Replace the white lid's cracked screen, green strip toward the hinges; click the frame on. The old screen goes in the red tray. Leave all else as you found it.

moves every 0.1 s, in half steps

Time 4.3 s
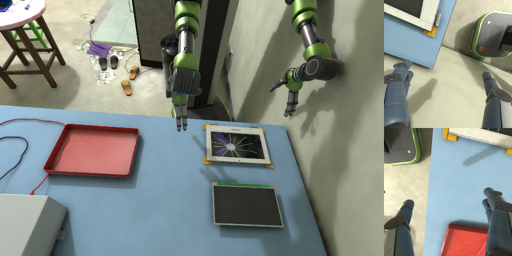C553 R500649382500600500526500403126t500425646i512574647m488574647e504563446 L612644404500600500474500596126t500575645i512426647m488426647e612558469

R501498504 L501498504
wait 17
R502496502498500500500t500501500i500499500m500499500 L500498502498502500500t500499500i500501500m500501500
R511496494492506501500t500509500i500491500m500491500 L493498497491510504500t500491500i500509500m500509500
R520492488482512503500t500512500i500488500m500488500 L484498491483520505500t500488500i500512500m500512500
R535486480470522503500t500511500i500489500m500489500 L473494487471534507500t500489500i500511500m500511500
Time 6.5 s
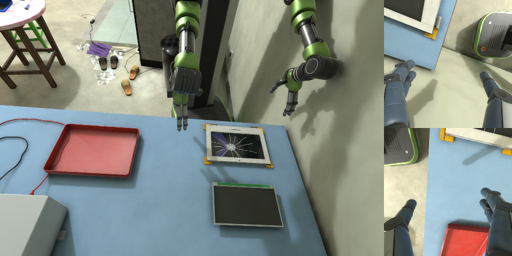C553 R501648380499600497524497403117t500432646i512566647m488566647e504564448 L611644404499600497478503598117t500568646i512434647m488434647e612560471

R547480477462528503500t500510499i500490499m500490499 L462488482461546509500t500489500i500511500m500511500
R559468475454536502500t500511500i500489500m500489500 L453480488455560510500t500489500i500511500m500511500
R566456480451540499500t500511500i500489500m500489500 L448468493451568509500t500489500i500511500m500511500
R569444490450544493500t500512500i500488500m500488500 L446456504450574507500t500489500i500511500m500511500
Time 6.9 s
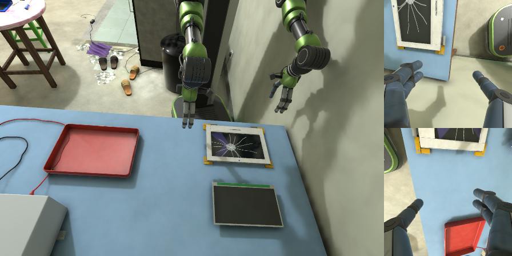C553 R509644376495596474506474404091t500445646i512553647m488553647e506570459 L604641400489596475507526596091t500555646i512447647m488447647e609567482

R571434497453546488500t500511498i500489497m500489497 L447446512450574505500t500489498i500511497m500511497
R569426510456546483500t500511494i500489493m500489493 L449438523453574500500t500489494i500511493m500511493
R567420521460546479500t500512488i500488487m500488487 L453432535455574496500t500488489i500512488m500512488
R565416531465544476500t500512485i500488486m500488486 L457426544458572491500t500487485i500513486m500513486
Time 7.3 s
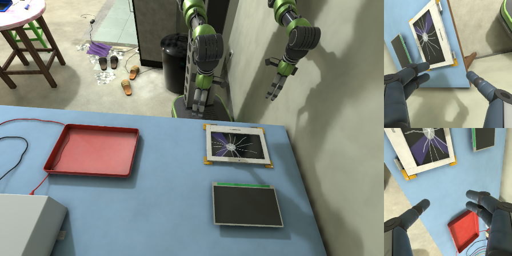C553 R521633376493587452479451415062t500459641i512538641m488538641e507575473 L595632402474587458544549575063t500541641i512461641m488461641e608574499

R560416538469542473500t500511489i500489490m500489490 L463424551461568489500t500489489i500512490m500512490
R550424540475534474500t500511494i500489495m500489495 L470430548468558490500t500489494i500511495m500511495
R539440536482526479500t500511498i500490499m500490499 L479444542474546490500t500490498i500510499m500510499
R522462522489516486500t500506500i500495500m500495500 L488464526485528495500t500494499i500506499m500506499
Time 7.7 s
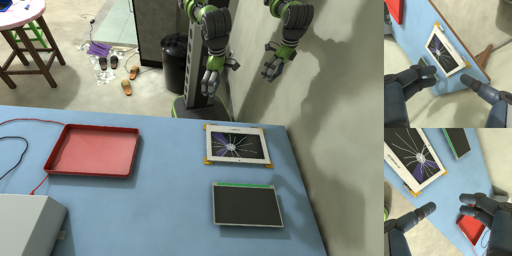C553 R529620381493580441455444430035t500473630i512525631m488525631e506578485 L589620409463580453568558544036t500527630i512475631m488475631e608578513

R512482510t500505500i500495500m500495500 L495484515t500494499i500506499m500506499
Rt500502499i500498499m500498499 Lt500497499i500502499m500502499
Rt500508496i500493498m500493498 Lt500492496i500506498m500506498
Rt500503499i500498499m500498499 Lt500498499i500502500m500502500
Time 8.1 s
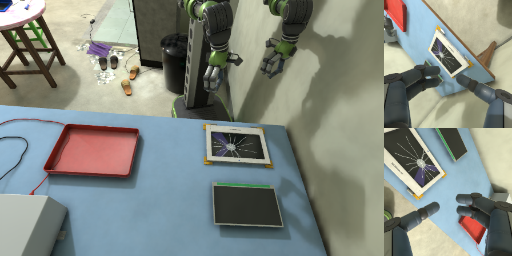C553 R531618382493579439451445433025t500478629i512521630m488521630e506578487 L588618411462579453572558539025t500521629i512480630m488480630e608578515

Rt500508497i500495498m500495498 Lt500493497i500506498m500506498
Rt500500501i500499500m500499500 Lt500500501i500501500m500501500
Rt500498502i500501501m500501501 Lt500501502i500499501m500499501
R501496506 L501496504
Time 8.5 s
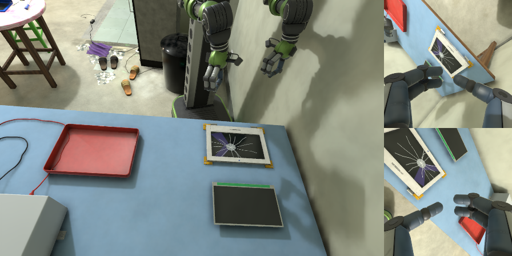C553 R531618382493579439451444433018t500482628i512518629m488518629e506578487 L588618411462579452572558539018t500518628i512483629m488483629e608578515

hold
hold
hold
R498498502
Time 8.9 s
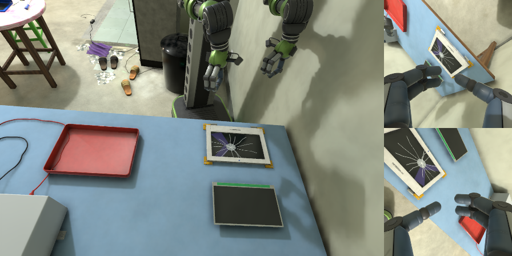C553 R531617383493579439451444433022t500480629i512519630m488519630e506578488 L588618411462579453572558539022t500520629i512481630m488481630e608578516

B503496499
B507490498
L498500500 B513483496
B518476495
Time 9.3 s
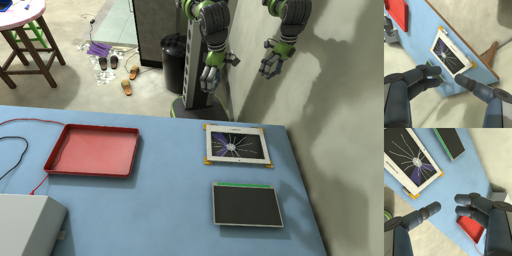C553 R527617379493579439451444434022t500480629i512519630m488519630e503578484 L585617407461579452572558538022t500520629i512481630m488481630e605578512

B523468493
B527461492
B531456490
B534452489
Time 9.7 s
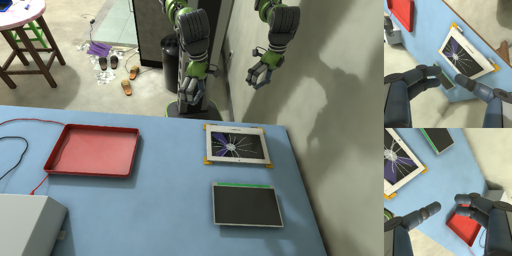C553 R512617365492579439449444434022t500480629i512519630m488519630e490578471 L570618392460579454573558537022t500520629i512481630m488481630e593578496

B537448488
B539445488
B541442487
B542441487
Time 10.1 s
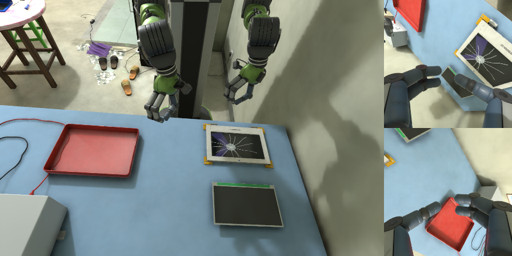C553 R485617343489579440446444437022t500480629i512519630m488519630e470578452 L544618367458579455574558534022t500520629i512481630m488481630e573578473

B543440487
B542441487
B541442487
B539445488
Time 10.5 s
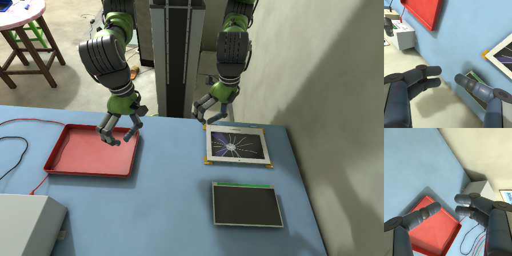C553 R458618322487579440444445438022t500480629i512519630m488519630e447578432 L518618344457579457575558531022t500520629i512481630m488481630e552578449

B537448489
B534453490
B530458490
B526464491
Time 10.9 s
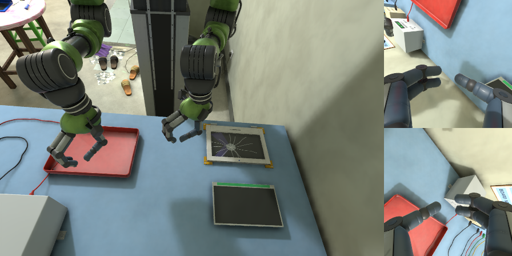C553 R436618307485579441442445440022t500480629i512519630m488519630e428578416 L497618327456579458576558529022t500520629i512481630m488481630e533578430

B522470493
B517477495
B511484497
L504498505498500501500 B506491498
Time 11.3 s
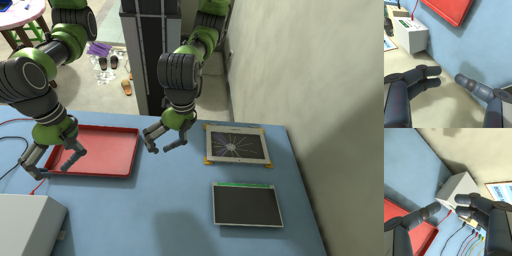C553 R427618300485579441441445441022t500480629i512519630m488519630e418578408 L488618319455579459577558528022t500520629i512481630m488481630e524578421

hold
hold
hold
hold
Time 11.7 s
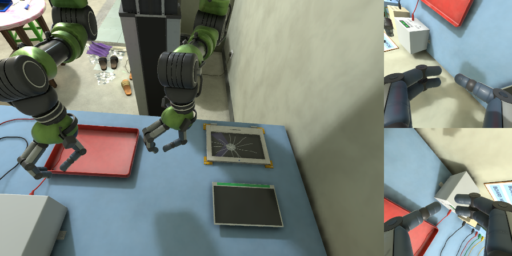C553 R427617300484579441441444441022t500480629i512519630m488519630e418578408 L488618320455579458577558527022t500520629i512481630m488481630e523578420

hold
hold
hold
hold
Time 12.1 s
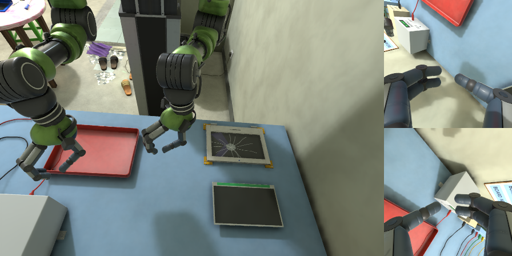C553 R426617300484579441441445441022t500480629i512519630m488519630e418578407 L488618319455579458577558527022t500520629i512481630m488481630e523578420

hold
R524498515499504498500 L522500514499502496500
R547502526501510496500 L546502524496504493500
R583506546501518491500 L581504540495506487500
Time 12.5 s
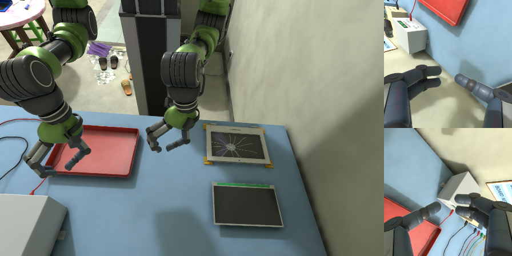C553 R431618302484580442439445443022t500480629i512519630m488519630e418578409 L492618321456579458578557526022t500520629i512481630m488481630e524578422

R609508560502526487500 L610508556494508483500
R635510574503530484500 L631510567495510479500
R649512582504534482500 L647514577495512474500
R657516588507534478500 L654518579499512471500
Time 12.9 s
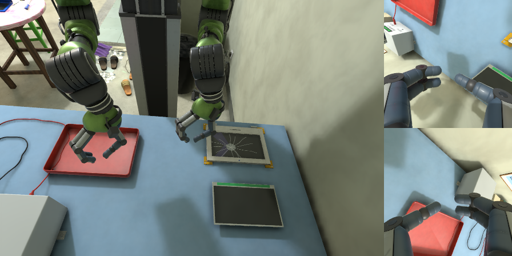C553 R452620314480582446425452454022t500480629i512519630m488519630e418579415 L513620332463583459586548519022t500520629i512481631m488481630e527579435

R659520587511536475500 L656522580502512468500
R656524586514534474500 L653524577505512466500
R653526583516534473500 L648524574507512466500
R651528584518532473500 L648526574512512466500
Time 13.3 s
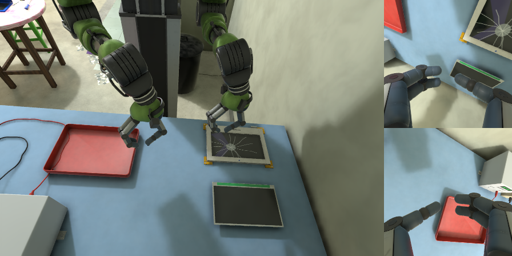C553 R477624328482588457412466467022t500480630i512519630m488519630e419579415 L538624345475590463594531514022t500520629i512481631m488481631e525578447

R654530585523532473500 L650530575516512465500
R658532585524532473500 L654534579520514466500
R658534585529532473500 L656536578524514464500
R656536584531532473500 L653538577527514468500
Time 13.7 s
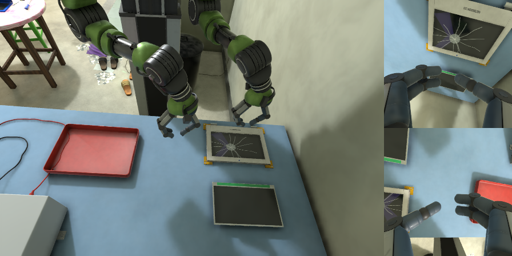C553 R503629343488595472403482481022t500480630i512519630m488519630e425578411 L563630358490596475599513508022t500520629i512481631m488481631e519577450

R650538580531530474500 L647538572528512469500
R642540576532528476500 L640540570530512471500
R634538570533526478500 L632538565529510473500
R614532561530522481500 L612534555526508478500
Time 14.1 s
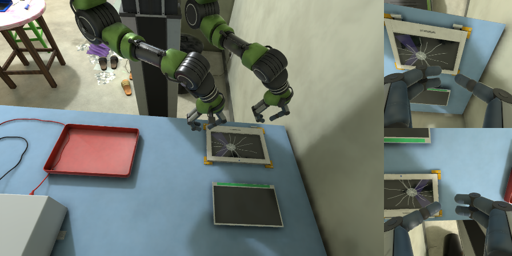C553 R526636356497600491400496495022t500480630i512519630m488519630e436576406 L586636370503600491600497502022t500520629i512481631m488481631e517577445

R588524548523516486500 L587526544522506484500
R553514531514510491500 L553516526515504489500
R524506515
L506500504
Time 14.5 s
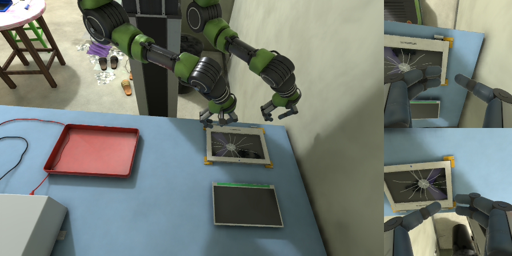C553 R536639361501600500400501501022t500480630i512519630m488519630e443574404 L596639374508600500600492500022t500520629i512481631m488481631e518578441

R499500503501500497500 L499498503
hold
hold
hold
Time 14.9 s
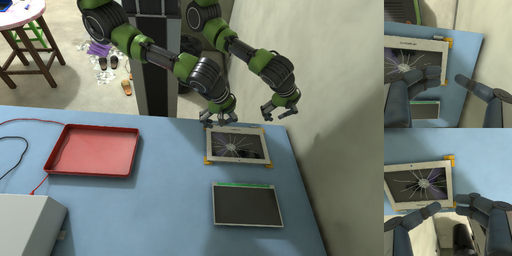C553 R536639361502600500400502501022t500480630i512519630m488519630e443574404 L596639374509600500600491500022t500520629i512481631m488481631e518578441

R498498501
hold
R496498499 L496498499
hold
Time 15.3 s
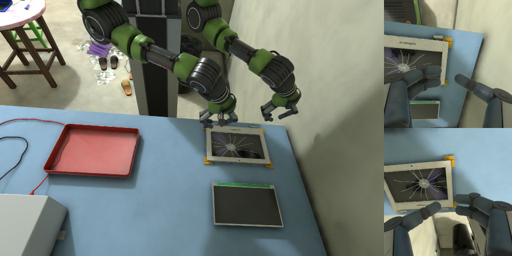C553 R536639361502600500400502500022t500480630i512519630m488519630e443574404 L596639374509600500600491500022t500520629i512481631m488481631e518578441

R496498499
hold
L498498501
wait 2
R498504501 L498502501
R498514501e500516500 L498514501e500516500
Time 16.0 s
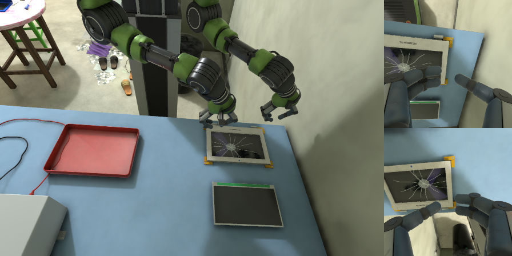C553 R535639360502600500400502500022t500480630i512519630m488519630e442574404 L596639374509600500600491500022t500520629i512481631m488481631e519578441

R498532501e500534500 L499532503e500534500
R497550503e500550500 L499550503e500550500
R497564503e500554500 L499564503e502556499
R499566503e500554500 L496564501e502556499
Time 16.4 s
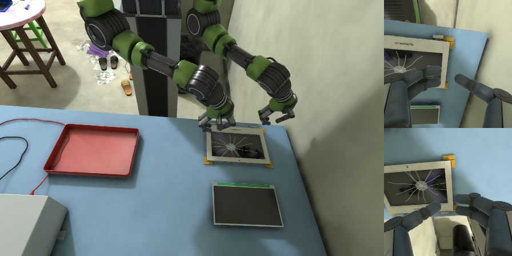C553 R535646360502600500400502501022t500480630i512519630m488519630e443580404 L596647374509600500600491500022t500520629i512481631m488481631e519585441

R498562501e500554500 L496560501e502556499
R498554501e500556500 L496552501e500556500
R498552501e500556500 L499552503e500556500
R498548501e498556501 L499548503e500556500
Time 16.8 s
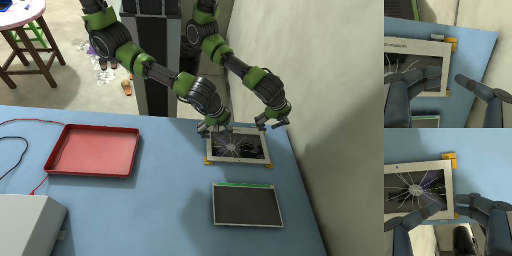C553 R535656360502600500400502500022t500480630i512519630m488519630e443590404 L596656374509600500600491500022t500520629i512481631m488481631e519594441

R499538503e498554501 L499538503e500552500
hold
hold
L498500501
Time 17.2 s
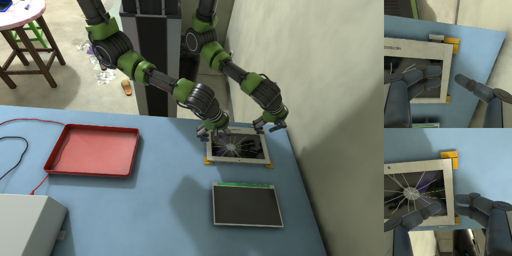C553 R535661360502600500400502500022t500480630i512519630m488519630e442596404 L596661374509600500600491500022t500520629i512481631m488481631e519600441

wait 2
R498500501
hold
R496504508 L497504499
R498512518 L497510497
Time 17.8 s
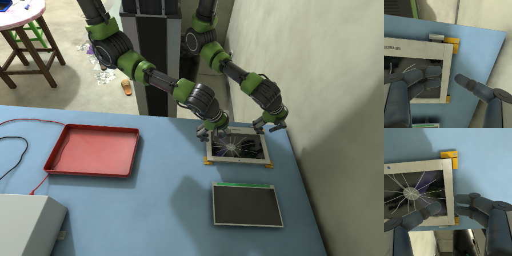C553 R535661361502600500400502501022t500480630i512519630m488519630e442596404 L596662374509600500600491500022t500520629i512481631m488481631e519600441

R496522533 L495520491500502500500
R495534548500502500500 L495530485
R495540553 L494538483
R495542546 L494540483500502500500
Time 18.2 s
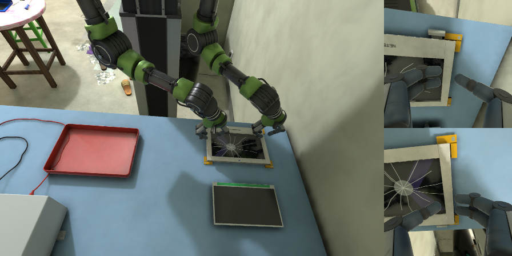C553 R535666367501600500400501501022t500480630i512519630m488519630e441597406 L595666371509600500600491499022t500520629i512481631m488481631e520601439

R496538533499502498500 L496536489
R498532518 L496530495
R499524509 L497524499
R499520503 L498520501
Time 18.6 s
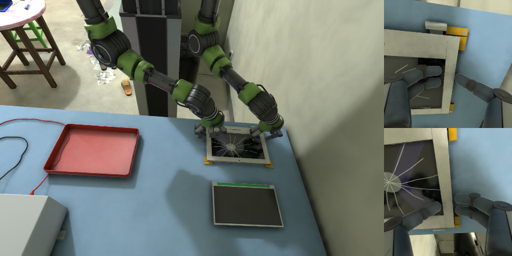C553 R535672371502600500400502502022t500480630i512519630m488519630e440597408 L595672370509600500600491498022t500520629i512481631m488481631e521601438

R499514503 L498514501
hold
hold
hold
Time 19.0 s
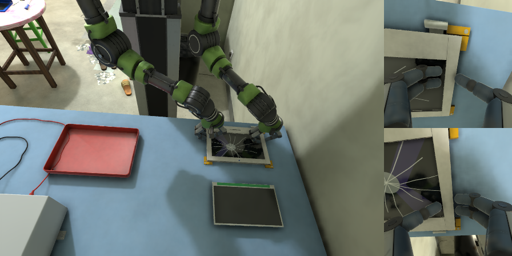C553 R535673371503600500400503502022t500481629i512519630m488519630e440597407 L595673370509600500600491498021t500520629i512482629m488482629e522601437

R496502501 L499500503
R496498501t500503501i500496500m500496500 L499496503t500496500i500503501m500503501
R496496501t500504501i500495500m500495500 Lt500495500m500504501
Li500504501
Rt500504500i500495500m500495500 Lt500495500i500504500m500505500
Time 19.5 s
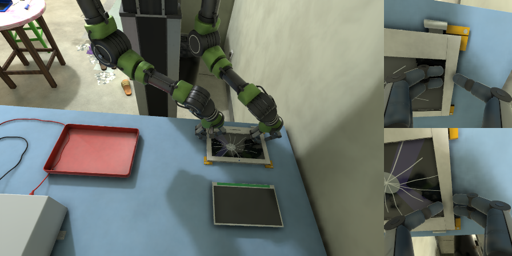C553 R535673371502600500400502502014t500484629i512515630m488515630e440597408 L595673370509600500600491498015t500516629i512484630m488485630e522601438

Rt500505500i500495500m500495500 Lt500495500i500505500m500505500
Rt500505500i500498500m500498500 Lt500495500i500505500m500505500
Rt500503498i500498499m500498499 Lt500499500i500505500m500505500
Li500501500m500501500
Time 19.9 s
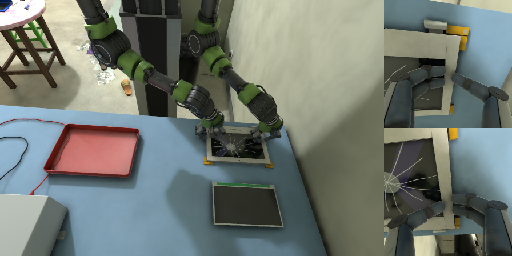C553 R535672371502600500400502502010t500487629i512514631m488514631e440597408 L595672370509600500600491498009t500515631i512489631m488489631e522601438

Rt500504498i500495498m500495498 Lt500491494i500505497m500505497
Lt500484489i500510494m500510494
Rt500505498m500495498 Lt500479484i500514491m500514491
hold
Rt500506497i500494497m500494497 Lm500515491
hold
Rt500507496i500493497m500493497
hold
Rt500508495i500493496m500493496
L499498503
Rt500509495i500492496m500492496 L499494503
L499490503
R498500501t500510494i500491495m500491495 L498486501
L498484501
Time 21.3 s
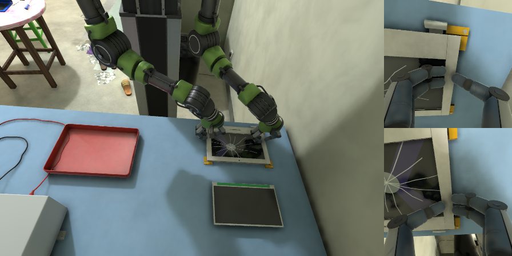C553 R535672371502600500400502502009t500487629i512513631m488513631e440598408 L595672370508600500600492498009t500515630i512489631m488489631e521601438

Rt500511493i500490495m500490495
hold
hold
Rt500512493i500489494m500488494
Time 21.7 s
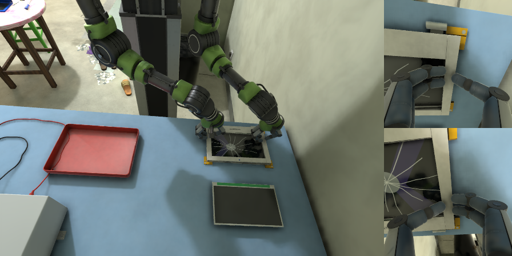C553 R535672371502600500400502502009t500487629i512514631m488514631e440597408 L595670370509600500600491498009t500514630i512488631m488488631e521601438

hold
R498500501t500513492i500488493m500488493
R498490501 L499492503
R496478501t500514491i500487493m500487493 L496482501
R492456496 L492462496
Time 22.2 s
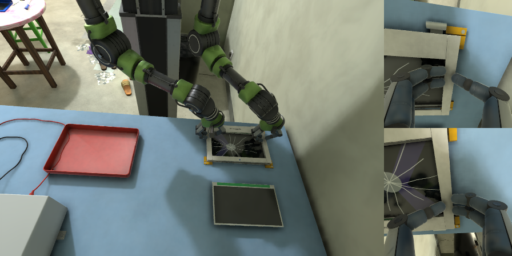C553 R535670371502600500400502502009t500487629i512513631m488514631e440598408 L595669370509600500600491498009t500514630i512488631m488488631e521601438

R483440487t500515490i500486492m500486492 L483448487
R456444464 L456452464
R429460440t500516489m500486491 L428466438
R407480420 L408482417500502500500
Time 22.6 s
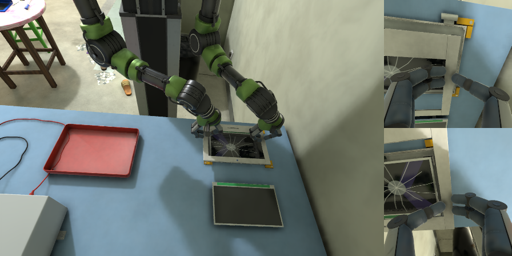C553 R528662364502600500400502502009t500487629i512513631m488513631e435599408 L588662363509600500600491498009t500515630i512489631m488489631e522601438

R399492410t500517488i500485491m500485491 L399492408
R397498408 L396498407
R397498408498502501500t500518487i500484490m500484490 L396498407
R396498411 L394498407
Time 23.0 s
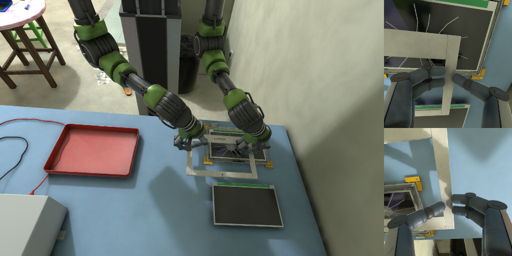C553 R511662348503600500400503502009t500487629i512513631m488513631e429600408 L571662347509600500600491498009t500515630i512489631m488489631e526601432

R396498411 L394498407
R395498409 L394498407
R397498408501502502500 L394498405501502502500
R396498407 L396498405
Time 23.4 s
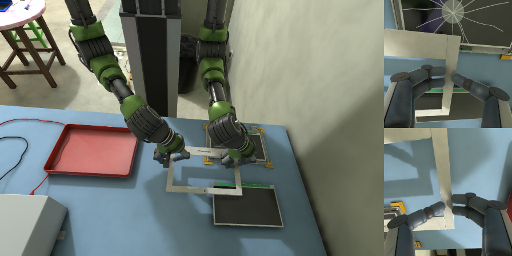C553 R494662333502600500400502503009t500487629i512513631m488513631e427600405 L555662331509600500600491497009t500515630i512489631m488489631e527600420

R397498408 L396498405
R397498408 L396498407498502501500
R397498408 L395498409
R397498408498502501500 L394496407
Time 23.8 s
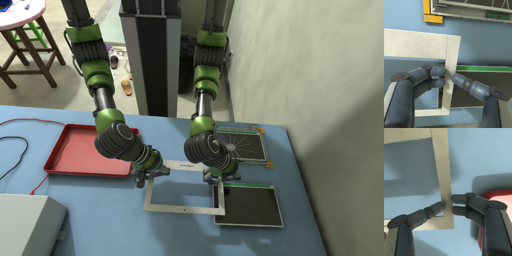C553 R478662317502600500400502504009t500487629i512513631m488513631e426598399 L538662315509600500600491496009t500515630i512489631m488489631e524597404

R398500410 L397498408
R406510416 L403508413
R417522425 L415522423
R443544450 L440542449
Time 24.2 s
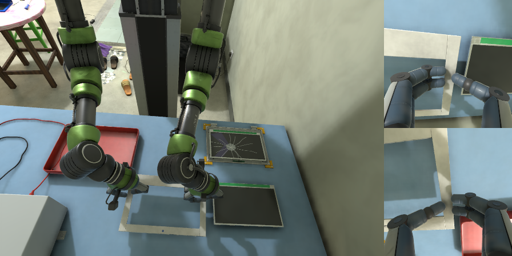C553 R463664303502600500400502504009t500487629i512513631m488513631e424596389 L523664301509600500599491496009t500515630i512489631m488489631e518589386

R469558472 L466556476
R491556492 L487556494
R500544500t500514491i500487493m500487493 L498544501t500484490i500512493m500512493
R503526503t500505497i500495498m500495498 L501526504t500494497i500504498m500504498
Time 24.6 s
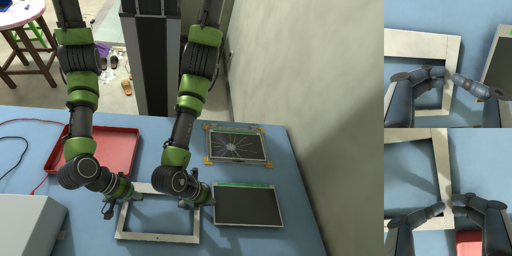C553 R460673301502600500400502504009t500487629i512513631m488513631e424594384 L520673298509600500600491496009t500515630i512489631m488489631e514583377

R503512503t500499500i500501500m500501500 Lt500501500i500499500m500499500
Rt500498500i500502500m500502500 Lt500502500i500498500m500498500
Rt500496500i500504500m500504500 Lt500504500i500496500m500496500
Rt500494500i500505500m500505500 L501500502t500505500i500495500m500495500
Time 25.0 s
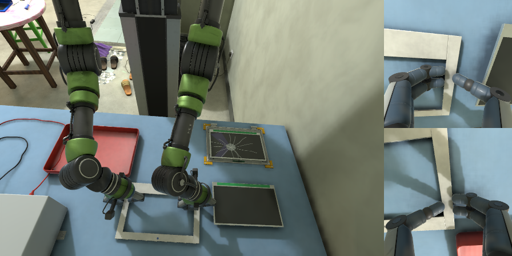C553 R460674301502600500400502504014t500485629i512516631m488516631e424594383 L520674299509600499600491496013t500516629i512487631m488487631e514582376

Rt500493501i500505500m500505500 Lt500507500i500493500m500493500
Lt500506500i500495500m500495500
Rt500498501 Lt500502500
L501496502500502500500t500499500
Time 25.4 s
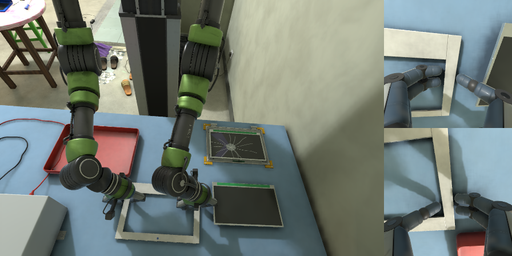C553 R460674301502600500400502504023t500479630i512519631m488520631e424594383 L520674298509600500600491496024t500522630i512481631m488481631e514582376

hold
hold
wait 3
L501498504
R503498503 L502498506
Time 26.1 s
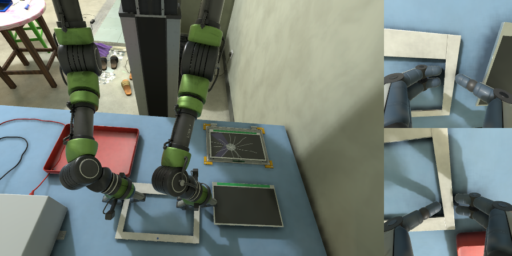C553 R460674301502600500400502504023t500480630i512520631m488520631e424594383 L520674298509600500599491495023t500521630i512481631m488481631e514582376

hold
hold
hold
hold
R501484502t500492500i500508500m500508500 L501484502t500498499i500501499m500501499
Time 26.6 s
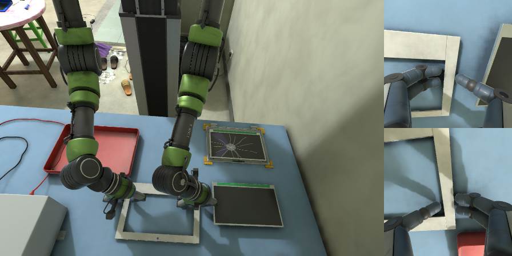C553 R461674301502600500400502504023t500480630i512520631m488520631e424594384 L520674299509600500599491495023t500521630i512481631m488481631e514583377

R501466502t500490500i500509500m500509500 L501466504t500496498i500503499m500503499
R506438506 L507438508t500498499i500501499m500501499
R517422518 L517420518501502502500t500497499i500503499m500503499
R545430540499500498500i500502499 L544428542502506506500t500501501i500500501m500500501
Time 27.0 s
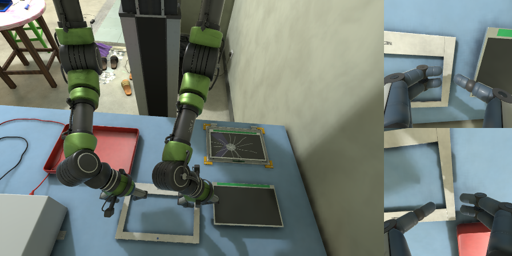C553 R462666302502600499400502504041t500470630i512528631m488528631e424595386 L521666299509600500599491495018t500518628i512483630m488483630e516586382

R576452561501500496500 L571450567503510509500
R599476578 L592476585505514513500i500499501m500499501
R609490585501498496500 L601490592503514514500
R612496586500498494500 L604496594503516514500
